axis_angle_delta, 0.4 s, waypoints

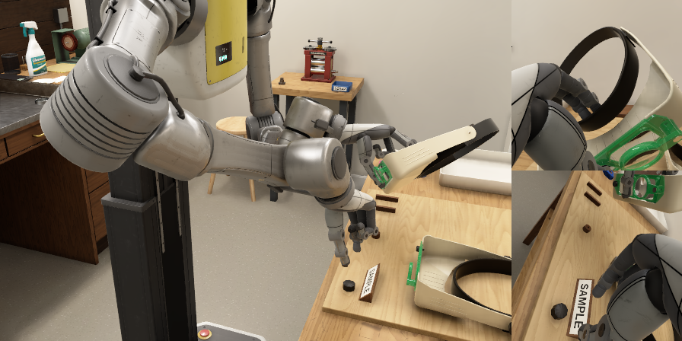R 451 -224 964, 16 -4 -99, 26 97 0, 21, tips 14 25 134, 17 77 135, 7 47 80, -11 43 71. L 499 22 1025, 61 -23 -75, -73 -53 -43, 66, tips 12 -9 134, 26 -90 135, 7 -93 136, -11 -47 60. Base. Camera 571 -1009 1466, -33 85 -40, 93 36 0

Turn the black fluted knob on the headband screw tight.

right position: 0.0 0.0 -2.7; rotation: 0.01 -0.11 -0.99 0.2; gripper: 2.0; thumb: 0.0 -0.1 0.0; index: 0.0 -0.1 0.1; middle: 0.0 0.0 0.0; ring: 0.0 0.0 0.0
left position: 0.0 -0.4 -0.2; rotation: -0.97 -0.19 0.14 5.0; gripper: 5.2; thumb: 0.5 -4.7 -1.1; index: -0.3 2.5 -0.4; middle: -0.1 2.5 -0.6; ring: 0.0 0.0 0.0
base: 0.0 0.0 0.0
